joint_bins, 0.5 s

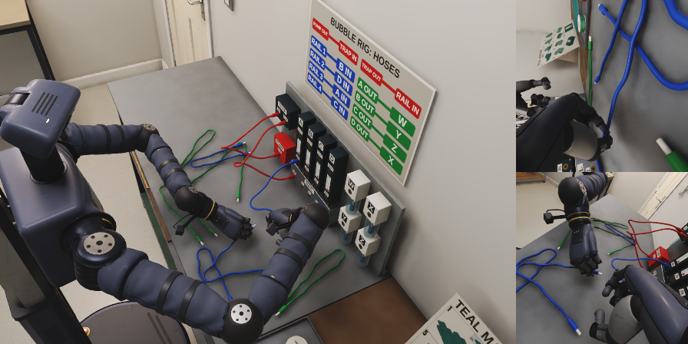R joints 79 59 -77 87 120 -78 -55, 508 -264 124, -16 2 -99, 14 99 0, 12, tips 17 28 106, 17 66 108, 7 44 74, -10 40 66, -22 39 59. L joints 62 12 -91 106 12 -59 5, 493 -135 35, 74 4 -68, -6 100 0, 1, tips 16 -36 124, 16 -57 125, 7 -45 63, -10 -43 56, -22 -41 51. Torso joints 674. Base. Camera 48 -873 1157, 39 59 -71, 84 -55 0

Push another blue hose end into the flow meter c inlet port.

132 128 122 128 130 130 127 32 128 128 128 128 128 128 128 128 128 128 128 128 128 128 128 128 132 128 131 129 128 128 0 128 128 128 128 128 128 128 128 128 128 128 128 128 128 128 128 128 128 128
